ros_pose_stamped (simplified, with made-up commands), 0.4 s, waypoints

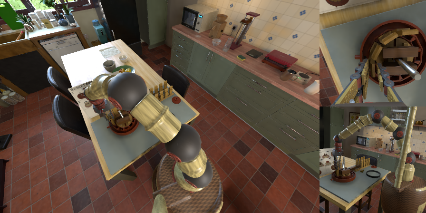R 558 394 162, 0 0 -100, 8 -100 0, 19. Base. Camera 46 174 911, 53 -19 -82, -33 -94 1
pose: {position: {x: 0.5577, y: 0.3936, z: 0.1620}, orientation: {x: -0.999, y: -0.040, z: 0.000, w: 0.000}}
gripper: {position: 0.0188}
base: {forward: 0.0000, left: 0.0000, turn_left: 0.000}

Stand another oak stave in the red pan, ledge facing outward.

pose: {position: {x: 0.5608, y: 0.3873, z: 0.1920}, orientation: {x: -0.999, y: -0.042, z: -0.001, w: 0.000}}
base: {forward: 0.0000, left: 0.0001, turn_left: 0.000}
